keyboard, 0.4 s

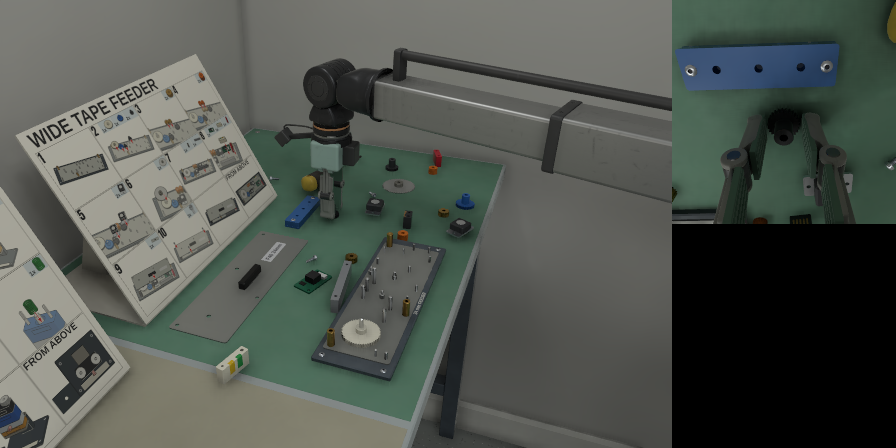R -8 539 1004, 0 100 0, 35 0 94, 29. Base. Camera 561, 0 50 87, 100 0 0

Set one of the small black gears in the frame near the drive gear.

> x19
